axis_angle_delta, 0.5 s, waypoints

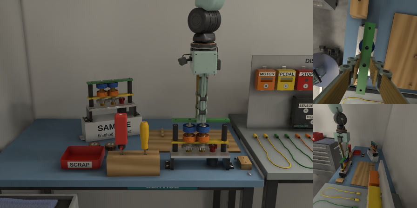R 685 138 177, 0 0 -100, 87 -49 0, 27. Camera -236 840 563, 84 -47 -29, -49 -87 0

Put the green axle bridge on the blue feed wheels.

position: 0.1 0.0 -1.7; rotation: 0.95 0.30 -0.01 0.5; gripper: 1.8
